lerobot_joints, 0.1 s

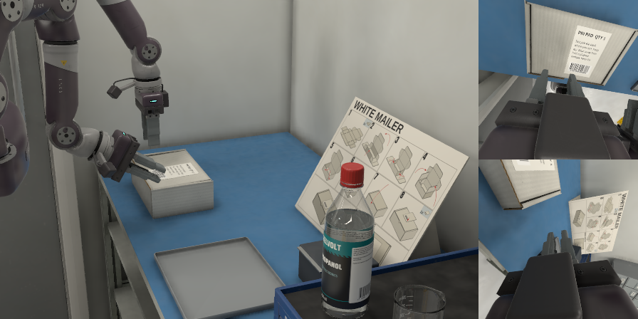R joints -48 30 51 105 45 -62 -85, 414 -6 922, 85 0 -53, 53 0 85, 14. L joints 2 25 38 87 0 29 -2, 453 206 928, 1 0 -100, 1 -100 0, 40. Torso joints 763. Base. Camera 108 -1364 1494, 32 87 -37, 94 -35 -1
{"right_j1.pos": -48.0, "right_j2.pos": 29.7, "right_j3.pos": 51.3, "right_j4.pos": 105.5, "right_j5.pos": 45.3, "right_j6.pos": -62.5, "right_j7.pos": -84.6, "right_grip.pos": 15, "left_j1.pos": 2.5, "left_j2.pos": 25.3, "left_j3.pos": 38.0, "left_j4.pos": 86.8, "left_j5.pos": 0.1, "left_j6.pos": 29.3, "left_j7.pos": -2.2, "left_grip.pos": 43, "t1.pos": 762.6, "forward.pos": 0.0, "left.pos": 0.0, "turn_left.pos": 0.0}

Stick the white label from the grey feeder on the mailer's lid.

{"right_j1.pos": -48.0, "right_j2.pos": 29.7, "right_j3.pos": 51.3, "right_j4.pos": 105.5, "right_j5.pos": 45.3, "right_j6.pos": -62.4, "right_j7.pos": -84.7, "right_grip.pos": 15, "left_j1.pos": 6.4, "left_j2.pos": 23.6, "left_j3.pos": 36.2, "left_j4.pos": 87.0, "left_j5.pos": -0.4, "left_j6.pos": 32.7, "left_j7.pos": -5.7, "left_grip.pos": 43, "t1.pos": 762.6, "forward.pos": 0.1, "left.pos": 0.0, "turn_left.pos": 0.0}
